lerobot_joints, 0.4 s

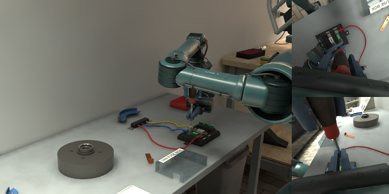R joints 64 38 -84 95 -38 41 -82, 429 33 101, -14 95 -29, 99 15 0, 7. L joints 95 19 -81 96 -84 100 -141, 428 29 197, 0 0 -100, 63 78 0, 46. Torso joints 346. Base. Camera -286 1294 652, 57 -76 -31, -80 -60 2
{"right_j1.pos": 64.3, "right_j2.pos": 37.7, "right_j3.pos": -84.0, "right_j4.pos": 94.8, "right_j5.pos": -38.0, "right_j6.pos": 40.9, "right_j7.pos": -82.5, "right_grip.pos": 6, "left_j1.pos": 95.3, "left_j2.pos": 19.4, "left_j3.pos": -81.4, "left_j4.pos": 96.5, "left_j5.pos": -83.8, "left_j6.pos": 99.8, "left_j7.pos": -140.7, "left_grip.pos": 42, "t1.pos": 346.1, "forward.pos": 0.0, "left.pos": 0.0, "turn_left.pos": 0.0}

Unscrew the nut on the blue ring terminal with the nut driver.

{"right_j1.pos": 64.3, "right_j2.pos": 37.7, "right_j3.pos": -83.9, "right_j4.pos": 94.8, "right_j5.pos": -37.9, "right_j6.pos": 40.9, "right_j7.pos": -82.5, "right_grip.pos": 7, "left_j1.pos": 94.6, "left_j2.pos": 19.4, "left_j3.pos": -80.5, "left_j4.pos": 96.6, "left_j5.pos": -84.5, "left_j6.pos": 100.5, "left_j7.pos": -164.1, "left_grip.pos": 1, "t1.pos": 346.2, "forward.pos": 0.0, "left.pos": 0.3, "turn_left.pos": 0.0}
